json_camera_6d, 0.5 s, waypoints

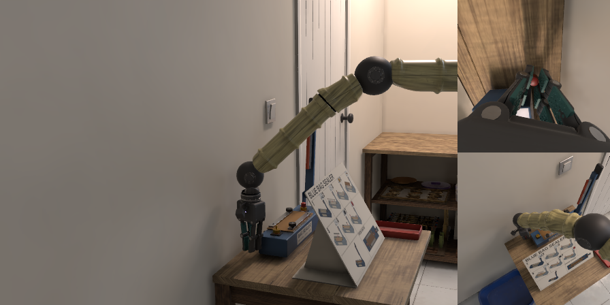R 75 297 1808, 3 98 20, -68 -12 73, 13. Base. Camera 691, -3 -98 -19
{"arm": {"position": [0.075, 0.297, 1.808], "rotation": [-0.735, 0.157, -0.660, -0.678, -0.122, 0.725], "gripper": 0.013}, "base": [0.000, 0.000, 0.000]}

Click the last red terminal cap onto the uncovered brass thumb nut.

{"arm": {"position": [0.107, 0.223, 1.801], "rotation": [0.035, 0.193, -0.981, -0.999, 0.045, -0.026], "gripper": 0.009}, "base": [0.000, 0.000, 0.000]}
